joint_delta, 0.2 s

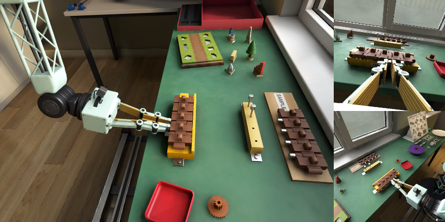R joints -51 75 117 -95 74 13, 654 250 30, 76 -59 -28, -62 -79 -1, 12. Torso joints 250. Base. Camera 467 -161 527, 32 64 -70, 85 -52 -8

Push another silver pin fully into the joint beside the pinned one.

R500500500500500500512 B500500500
